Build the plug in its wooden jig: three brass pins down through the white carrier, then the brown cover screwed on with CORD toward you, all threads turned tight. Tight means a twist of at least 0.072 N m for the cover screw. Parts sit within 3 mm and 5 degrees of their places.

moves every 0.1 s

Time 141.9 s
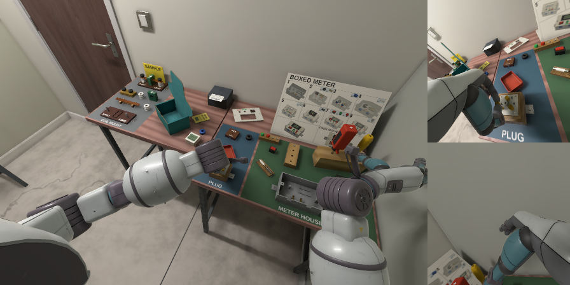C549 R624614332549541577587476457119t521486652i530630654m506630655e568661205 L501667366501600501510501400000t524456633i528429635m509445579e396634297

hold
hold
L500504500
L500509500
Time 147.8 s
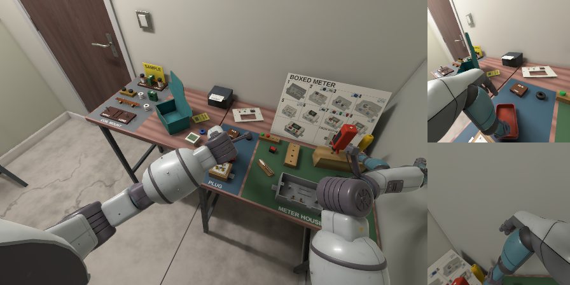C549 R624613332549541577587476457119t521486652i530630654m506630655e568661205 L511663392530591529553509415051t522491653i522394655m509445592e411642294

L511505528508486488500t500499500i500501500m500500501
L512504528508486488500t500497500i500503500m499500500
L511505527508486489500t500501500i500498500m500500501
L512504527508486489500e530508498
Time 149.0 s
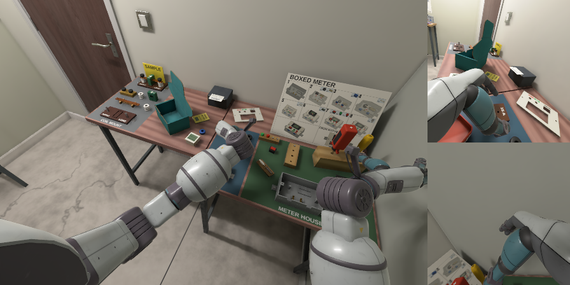C549 R624613332549541577587476457119t521486652i530630654m506630655e568661205 L522666418539567563585500447049t522490653i522394655m509446593e439649293

hold
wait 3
L500506503500499500500
L500512506499499499500
L501518508499499499500
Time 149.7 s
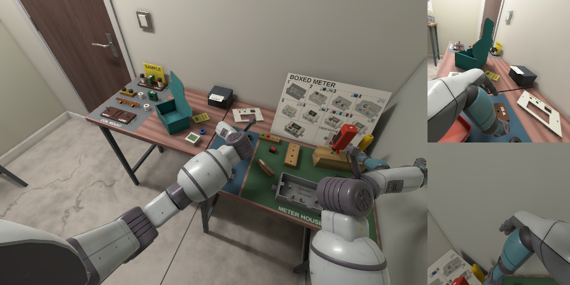C549 R624613332549541577587476457119t521486652i530630654m506630655e568661205 L522668419539567563585500448049t522490653i522394655m509446593e441649293

L500519508500498500500
L501519505500499500500e504499501
L500515502e501499501
L499511500
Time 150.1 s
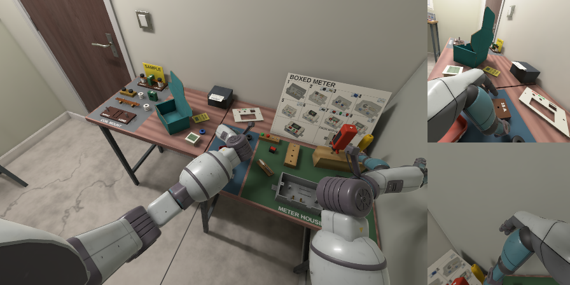C549 R624613332549541577587476457119t521486652i530630654m506630655e568661205 L522676422538567564586499449049t522490653i522394655m509446593e442648293

L500508499
hold
L500501500t499501500
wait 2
Li499500500
hold
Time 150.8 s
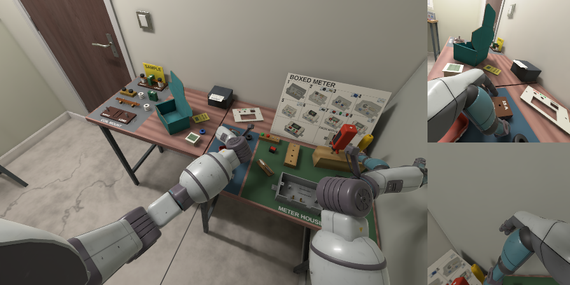C549 R624614332549541577587476457119t521486652i530630654m506630655e568661205 L522678422538567564586499449050t522490654i522394655m509446593e442649293

Lt498501500
hold
Lt499499500
Lt499496500i500504500
L500500500
hold
Lt499496500i499504500
Li499504500
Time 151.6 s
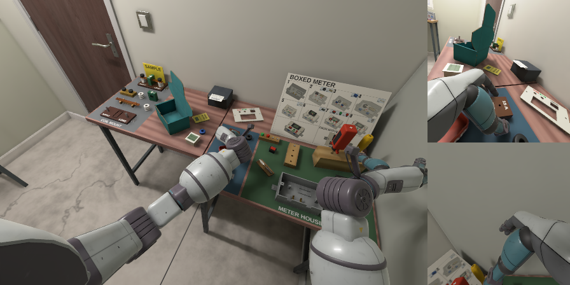C549 R624614332549541577587476457119t521486652i530630654m506630655e568661205 L522677421538567564586499449045t522487654i522397655m509446593e442649293

Lt500496500i500504500
Lt500496500i500505500
Lt500496500i500505500
Lt499496500i500505500
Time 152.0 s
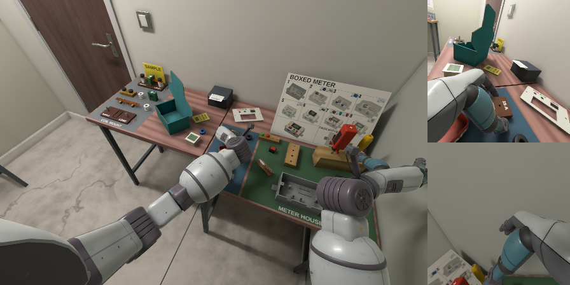C549 R624614332549541577587476457119t521486652i530630654m506630655e568661205 L522677421538567564586500449038t522482654i521402655m509446593e442649293

Lt499496500i500506500
Li500506500
Lt500499499i500503499
Lt500494499i501506499m500500498
Lt500489498i501510498m500501496
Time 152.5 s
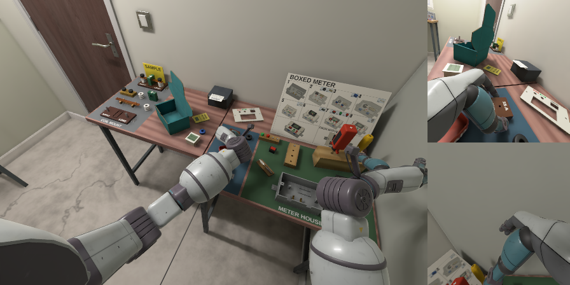C549 R624614332549541577587476457119t521486652i530630654m506630655e568661205 L522677421538567564586499449034t522481653i522406655m509446592e442649293

Lt500487499i501511499
Lt500487499i501512499m500500496
Lm500500496
L500499501m500500496
